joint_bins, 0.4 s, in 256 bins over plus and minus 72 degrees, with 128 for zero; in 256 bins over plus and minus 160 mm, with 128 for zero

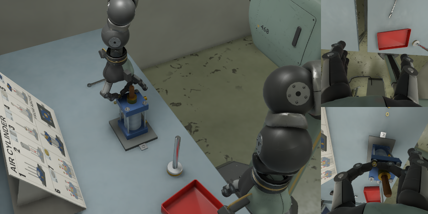R joints 110 33 -117 98 -72 14 -40, 549 -194 157, 0 0 -100, -97 -23 0, 9, tips 0 -14 129, 23 82 143, 0 12 131, -23 87 141. L joints -33 139 32 91 -77 39 -148, 536 401 340, 0 0 -100, 0 -100 0, 126, tips 0 76 145, 23 -74 147, 0 -74 147, -23 -74 147. Torso joints 816. Base. Camera 866 606 996, -35 -60 -72, -88 47 4

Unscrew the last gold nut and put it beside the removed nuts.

129 128 126 128 130 129 151 18 128 128 128 128 135 122 128 128 128 128 133 124 128 128 128 128 128 128 128 255 128 128 128 128 128 128 128 128 128 128 128 128 128 128 128 128
